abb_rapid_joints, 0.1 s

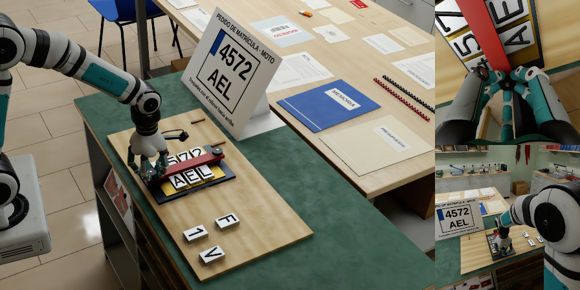R joints -11 9 125 0 47 168, 468 79 916, 0 0 -100, -92 -39 0, 25, tips 0 -21 146, 21 -7 146, 12 17 146, -12 17 145, -19 -7 147. Torso joints 606. Base. Camera 199 -1145 1990, 28 73 -62, 94 -35 1
MoveAbsJ [-10.7,8.5,124.6,0.3,46.5,167.7], vmax, fine, tool0;
g_MoveTo 25.5;
Set_thumb [0.0,-20.8,145.9];
Set_index [20.7,-6.9,146.1];
Set_middle [12.1,16.7,145.5];
Set_ring [-12.5,16.7,145.5];
Set_little [-19.4,-6.7,146.5];
Set_torso [605.6];
Set_base [0.0,0.0,0.0];

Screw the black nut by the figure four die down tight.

MoveAbsJ [-10.8,8.2,124.6,0.2,46.9,167.7], vmax, fine, tool0;
g_MoveTo 10.8;
Set_thumb [0.0,-15.2,143.2];
Set_index [11.7,-3.9,141.6];
Set_middle [7.7,11.1,142.5];
Set_ring [-8.3,10.8,142.1];
Set_little [-9.0,-6.9,141.9];
Set_base [0.1,0.1,0.0];
